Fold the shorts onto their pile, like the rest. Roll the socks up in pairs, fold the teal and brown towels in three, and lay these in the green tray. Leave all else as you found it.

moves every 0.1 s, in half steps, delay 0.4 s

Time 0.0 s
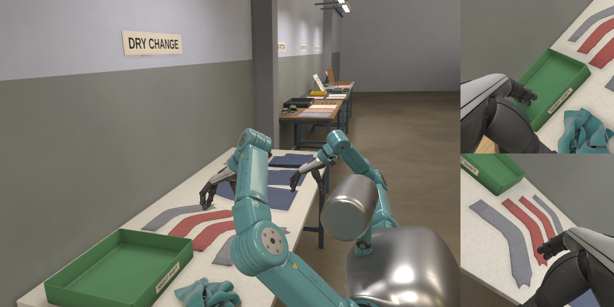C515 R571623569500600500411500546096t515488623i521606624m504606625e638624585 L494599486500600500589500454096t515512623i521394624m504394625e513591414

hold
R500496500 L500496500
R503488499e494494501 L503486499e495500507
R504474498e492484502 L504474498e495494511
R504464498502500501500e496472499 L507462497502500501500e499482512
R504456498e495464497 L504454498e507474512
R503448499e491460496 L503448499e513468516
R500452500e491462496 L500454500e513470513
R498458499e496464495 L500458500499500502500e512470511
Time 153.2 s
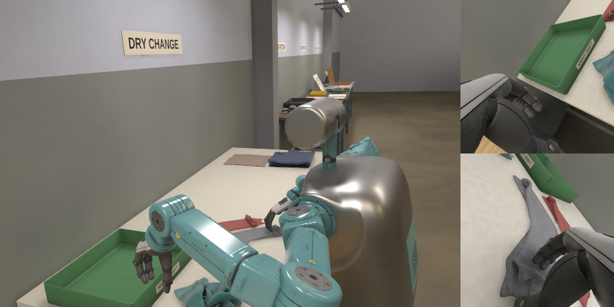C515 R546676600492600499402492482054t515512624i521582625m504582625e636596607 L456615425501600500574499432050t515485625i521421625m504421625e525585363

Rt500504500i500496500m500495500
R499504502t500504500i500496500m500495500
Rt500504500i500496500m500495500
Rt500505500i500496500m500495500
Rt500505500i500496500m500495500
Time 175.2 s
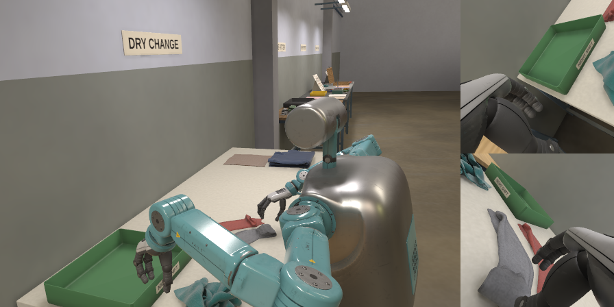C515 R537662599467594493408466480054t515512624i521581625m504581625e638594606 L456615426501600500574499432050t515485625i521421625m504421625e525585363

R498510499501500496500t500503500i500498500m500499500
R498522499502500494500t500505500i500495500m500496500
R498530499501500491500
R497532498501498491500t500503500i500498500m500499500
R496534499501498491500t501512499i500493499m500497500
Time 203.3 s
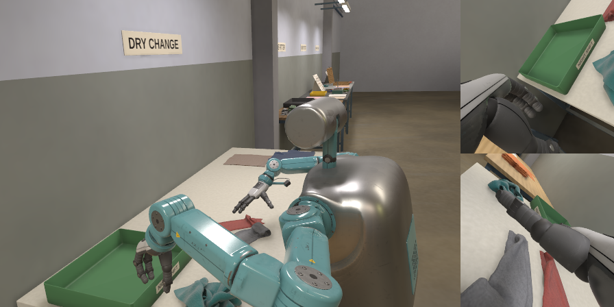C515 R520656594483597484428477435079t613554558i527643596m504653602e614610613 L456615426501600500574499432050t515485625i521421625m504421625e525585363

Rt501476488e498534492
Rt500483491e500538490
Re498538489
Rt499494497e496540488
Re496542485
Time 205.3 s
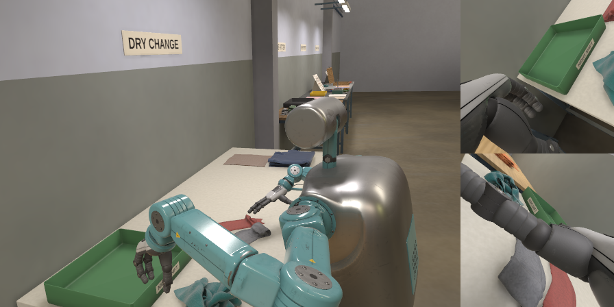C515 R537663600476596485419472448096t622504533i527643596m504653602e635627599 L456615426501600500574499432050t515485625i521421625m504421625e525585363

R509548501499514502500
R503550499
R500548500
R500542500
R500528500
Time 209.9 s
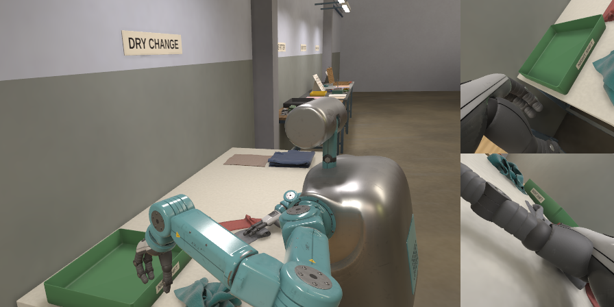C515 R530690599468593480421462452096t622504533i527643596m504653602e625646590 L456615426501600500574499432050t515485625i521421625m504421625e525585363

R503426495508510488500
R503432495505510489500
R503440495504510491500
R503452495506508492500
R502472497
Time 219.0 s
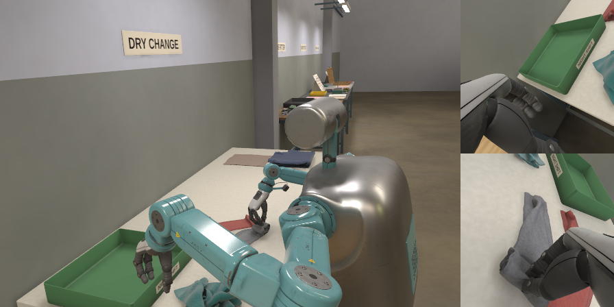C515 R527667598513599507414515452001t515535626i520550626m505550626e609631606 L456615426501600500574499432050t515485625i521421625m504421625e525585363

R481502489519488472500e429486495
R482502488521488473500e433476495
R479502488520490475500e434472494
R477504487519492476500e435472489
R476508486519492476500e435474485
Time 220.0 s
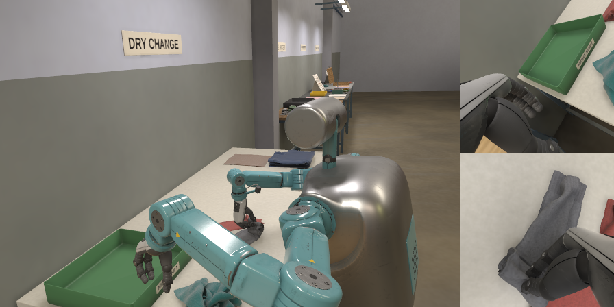C515 R517667593555570546447571454000t516534626i520550625m505550625e571624603 L456615426501600500574499432050t515485625i521421625m504421625e525585363

R490522493505498496500e484498489
R495514497
hold
R500500500
hold
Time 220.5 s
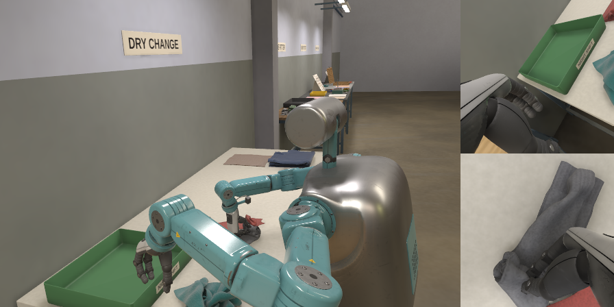C515 R512672590560558555459582460000t516534626i520550625m505549625e558621597 L456615425501600500574499432050t515485625i521421625m504421625e525585363

hold
R502498501m500491495
Rt502526490i499488495m499497497e499488504
R501496503t500508496i501503499m499508499
R501496503t500496498i501514500m499511500e498486506
R503496502t500492499i501515500m500514501e501490506
R503496502t500490500i501514499m500512501
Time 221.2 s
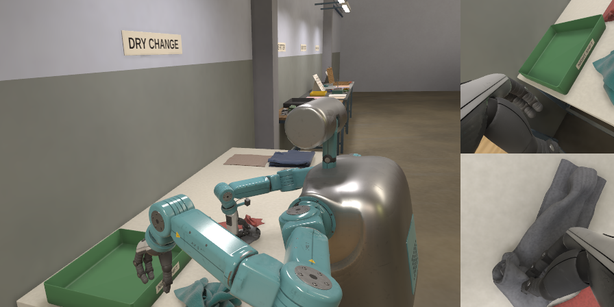C515 R512673590560557556459582461000t516534626i520550625m505549625e558621597 L456615426501600500574499432050t515485625i521421625m504421625e525585363

Rt500495501i500505500m500508501
R502498501t500499500
R501498503i500498500
R501496503e499490504
R502498501i500499500e498490503
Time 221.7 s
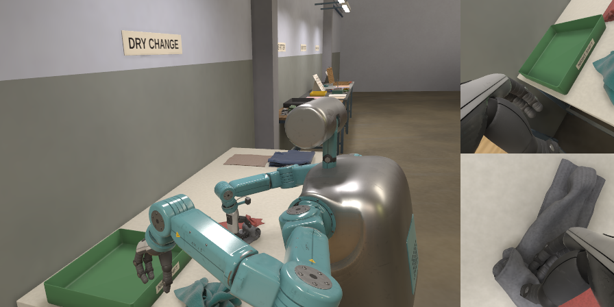C515 R512672591560557556458582461022t515528624i521567625m504564625e558618598 L456615426501600500574499432050t515485625i521421625m504421625e525585363

hold
hold
R490500490t500505499i500498499m500498499
R478498480t500509498i500495499m500497499
R474494475497498501500
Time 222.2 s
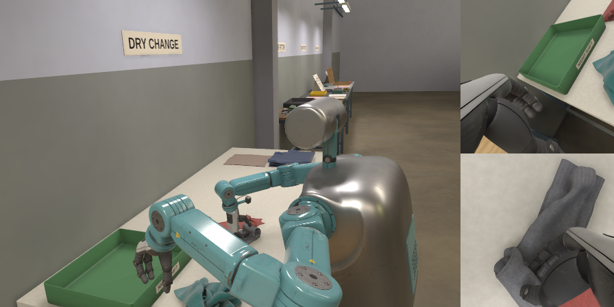C515 R513671591560557556458582461023t515528624i521565625m504567625e558616599 L456615426501600500574499432050t515485625i521421625m504421625e525585363

R477488477495498504500
R481470482490500510500t500501500m500499500
R486454485485500519500t500498501i500501500
R491456492480500522500t500492502i500505501m500502501
R497466498477500523500m500502501
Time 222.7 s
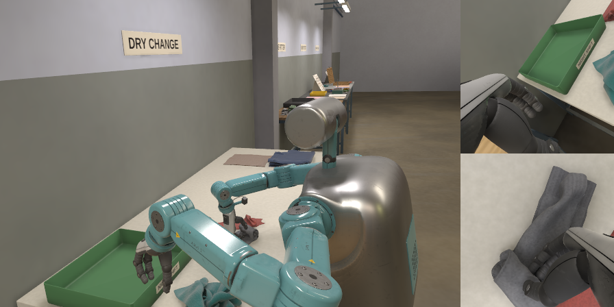C515 R509671587560558556459582460013t515535623i521561624m504564624e554616596 L456615425501600500574499432050t515485625i521421625m504421625e525585363

R501476503475500522500
R504482505474500524500
R507486505475500526500
R508486506474500528500
R509486508472498527500
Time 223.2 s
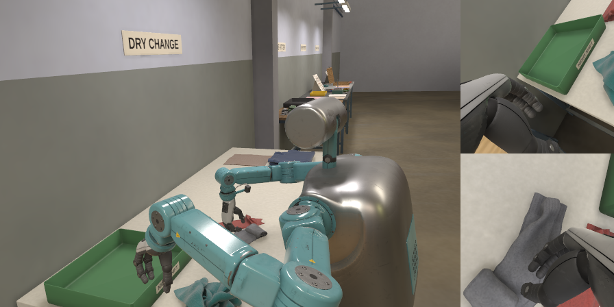C515 R505662584548576545445565447020t515530624i521565625m504565625e559614600 L456615426501600500574499432050t515485625i521421625m504421625e525585363

R509488511473498525500
R512492511475498526500
R514492512475500526500e567504519
R516494516476500525500
R516494519476498525500
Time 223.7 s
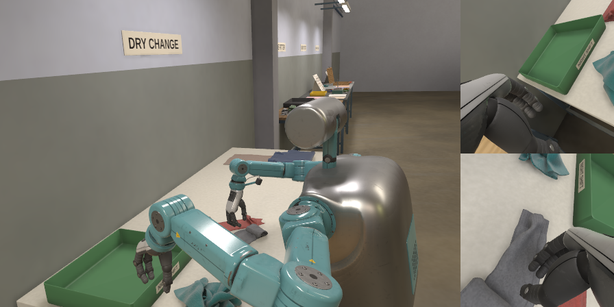C515 R506658585526593524434536434021t515529624i521565625m504565625e574616608 L456615426501600500574499432050t515485625i521421625m504421625e525585363

R521496519477498523500
R522498520478500521500
R522500520479500520500
R521500522480498518500
R520500521483498518500
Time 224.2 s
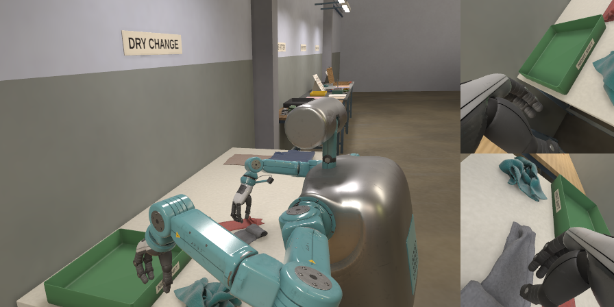C515 R509656588503600502430504429022t515529624i521565625m504565625e591618612 L456615426501600500574499432050t515485625i521421625m504421625e525585363

R518502520485500514500
R511502512492500509500
R505500503
hold
R500500500
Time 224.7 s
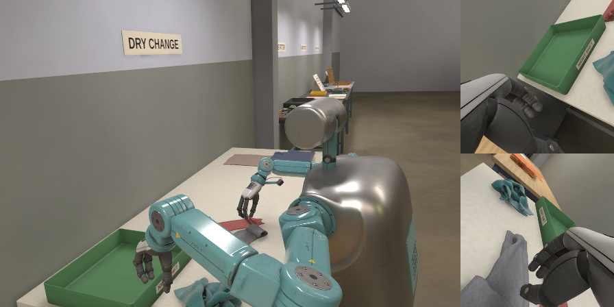C515 R514656592485598485432479430022t515529624i521565625m504565625e605619612 L456615426501600500574499432050t515485625i521421625m504421625e525585363

R502502501t500497500i500502500m500502500
R510506507500504500500t500495500i500505500m500505500
R519510511500508500500t500495500
R529514515500510500500
R529518518498510499500
R529522518497512501500
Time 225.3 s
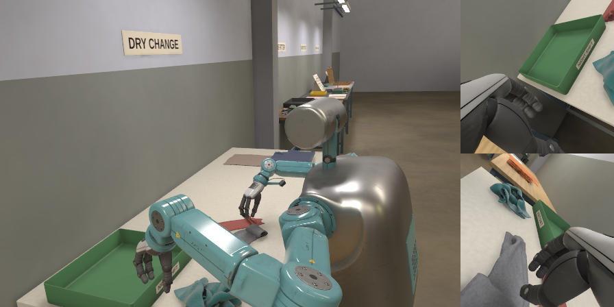C515 R516656594483597483432476431024t515527624i521566625m504566625e608619612 L456615426501600500574499432050t515485625i521421625m504421625e525585363

R528526516499512502500
R525528513500512500500
R518530510500512500500
R510532507500512500500
R505532503500508500500
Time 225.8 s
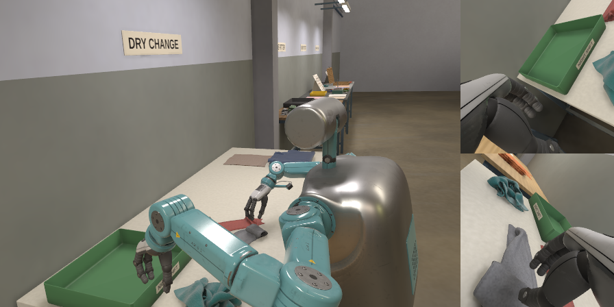C515 R522660597481597483426475437032t515524624i521570625m504570625e616616611 L456615426501600500574499432050t515485625i521421625m504421625e525585363

R503532499500504500500
R501532498
R500532500
R500526500
R500516500
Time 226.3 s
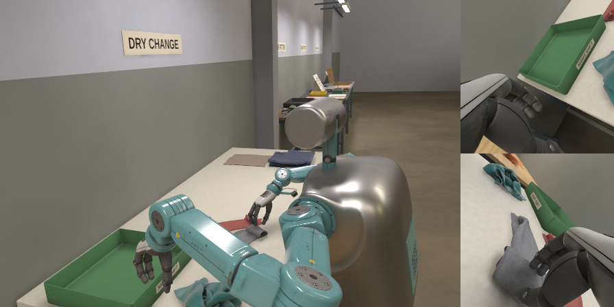C515 R526669600479597485420475445032t515524624i521570625m504570625e622615610 L456615426501600500574499432050t515485625i521421625m504421625e525585363

hold
hold
hold
Rt500505500i500495500m500495500
R499502502
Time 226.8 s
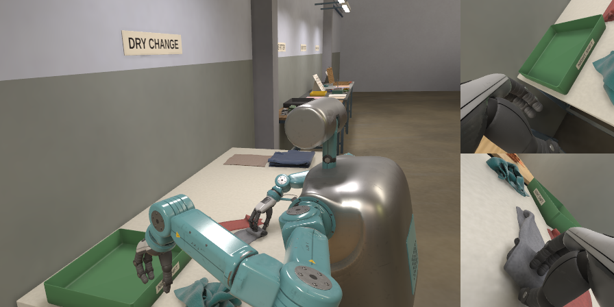C515 R526675600479597485420475445032t515524624i521570625m504570625e621618609 L456615426501600500574499432050t515485625i521421625m504421625e525585363

R497502501499500502500t500505500i500495500m500495500
Rt500504500i500495500m500495500
R498504499t500504500i500495500m500495500
Rt500504500i500494500m500495500
R498504499t500504500i500494500m500494500
R498504499t500504500i500493500m500494500
Rt500505500i500493499m500494499
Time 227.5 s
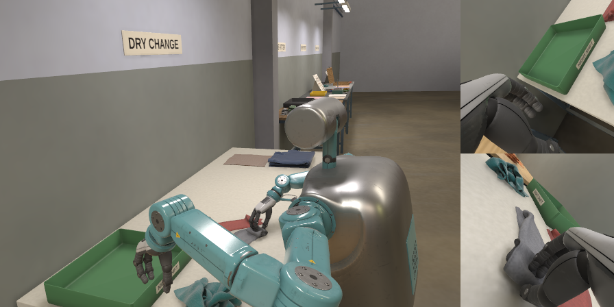C515 R526675600478596485420474445021t515529624i521565626m504565625e621619609 L456615425501600500574499432050t515485625i521421625m504421625e525585363

R500506500t500505500i500492499m500493499
R500508500t500505500i500492499m500494499
R500508500t500506499i500494499m500494499
R500508500t500508499i499498499m500500499
Rt501514496i499490497m501495498
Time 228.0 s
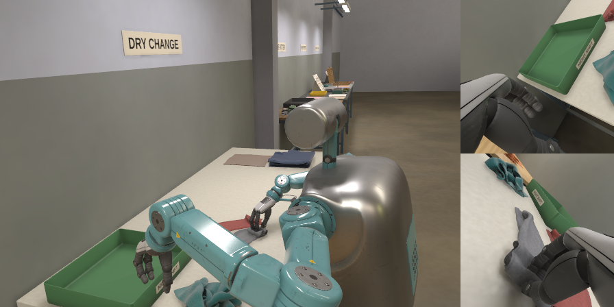C515 R525675599478596485421473445009t515534625i521558626m504558626e621619609 L456615425501600500574499432050t515485625i521421625m504421625e525585363

Rt502524491i498483493m501492496
Rt504531486i498476490m501488495
hold
Rt504531486
Ri499478490m500489495
